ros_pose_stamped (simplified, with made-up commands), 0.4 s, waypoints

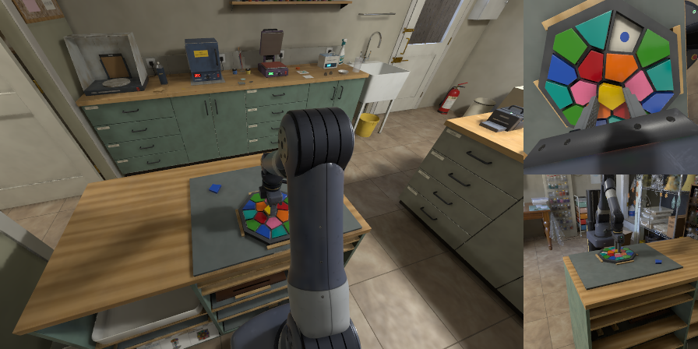R 493 -54 910, 0 0 -100, -100 6 0, 46. Base. Camera 21 129 1532, 72 -22 -66, -29 -96 0
pose: {position: {x: 0.4927, y: -0.0539, z: 0.9103}, orientation: {x: 0.686, y: -0.728, z: -0.001, w: 0.001}}
gripper: {position: 0.0460}
base: {forward: 0.0000, left: 0.0000, turn_left: 0.000}

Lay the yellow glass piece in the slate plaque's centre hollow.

pose: {position: {x: 0.4927, y: -0.0539, z: 0.9043}, orientation: {x: 0.681, y: -0.733, z: 0.000, w: -0.002}}
gripper: {position: 0.0422}
base: {forward: 0.0002, left: 0.0002, turn_left: 0.000}
